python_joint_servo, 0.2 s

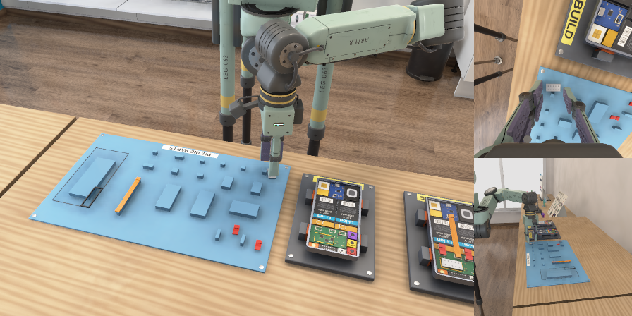R joints -89 107 68 138 62 91 21, 507 72 902, 0 0 -100, 96 28 0, 37. Torso joints 587. Camera 1108 159 1433, -73 -20 -66, -26 97 0
arm.servo_j([-1.552, 1.866, 1.185, 2.410, 1.091, 1.594, 0.365])
arm.gripper.move(0.037)
torso.move(0.587)

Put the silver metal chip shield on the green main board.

arm.servo_j([-1.552, 1.864, 1.189, 2.409, 1.093, 1.593, 0.368])
